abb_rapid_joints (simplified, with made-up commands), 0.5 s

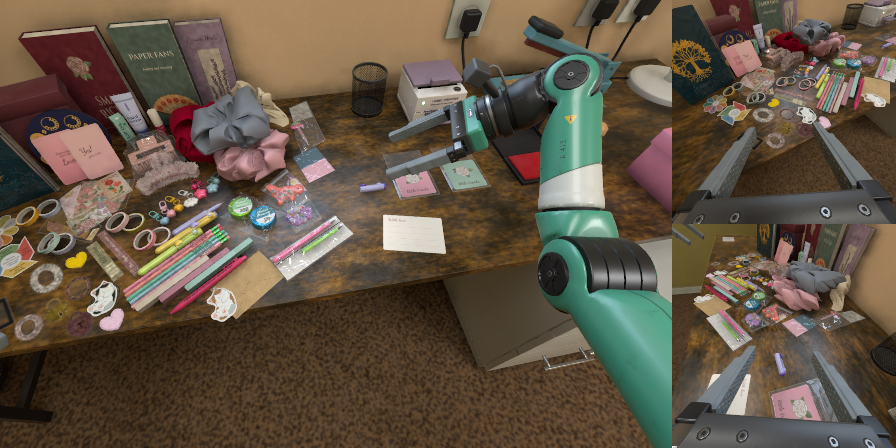R joints 35 65 57 -123 103 -60, 543 -343 95, 54 62 -57, 75 -66 0, 80. L joints 25 61 68 -129 98 -48, 580 268 95, 58 -58 -58, -70 -71 0, 80. Torso joints 70. Base. Camera 260 -39 466, 48 -31 -82, -54 -84 0
T_ROB_R: MoveAbsJ [35.4,65.0,56.9,-123.1,103.4,-60.2], v10, fine, tool0;
T_ROB_R: g_MoveTo 80.0;
T_ROB_L: MoveAbsJ [25.4,60.6,67.6,-129.1,98.0,-48.3], v10, fine, tool0;
T_ROB_L: g_MoveTo 80.0;
Set_torso [70.3];
Set_base [0.0,0.0,0.0];

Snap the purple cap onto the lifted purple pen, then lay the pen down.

T_ROB_R: MoveAbsJ [34.2,62.6,58.7,-124.1,101.4,-59.6], v20, fine, tool0;
T_ROB_R: g_MoveTo 40.0;
Set_base [0.2,-0.3,0.0];
